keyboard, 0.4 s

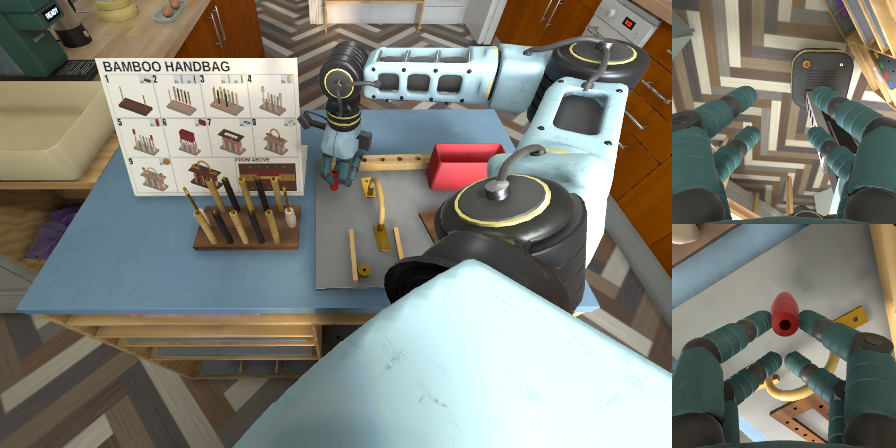R 13 453 451, 0 100 0, 42 0 91, 16, tips 18 -15 131, 19 17 131, -19 8 129, -19 -9 129. L -402 197 -105, 0 100 0, 63 0 77, 40, tips 19 28 131, 19 -28 131, -19 -28 131, -19 28 131. Base. Head -51 54. Camera 567, 0 81 58, 100 0 0

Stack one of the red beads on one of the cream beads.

R> a74 r68 s47 q8 x16 thumb 0 5 -1 index 0 -7 -3 middle 0 -6 -3 ring 0 7 -2
